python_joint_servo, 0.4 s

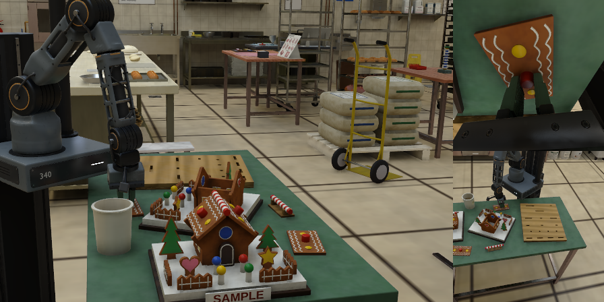R joints -16 36 132 25 21 22, 332 107 26, -17 11 -98, -50 -86 -1, 19. Torso joints 579. Base. Camera 1566 -844 559, -65 72 -25, 74 67 1
arm.servo_j([-0.277, 0.636, 2.307, 0.430, 0.366, 0.391])
arm.gripper.move(0.019)
torso.move(0.579)
base.move(0.000, 0.000, 0.000)

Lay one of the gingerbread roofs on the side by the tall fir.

arm.servo_j([-0.285, 0.567, 2.322, 0.374, 0.418, 0.451])
arm.gripper.move(0.013)
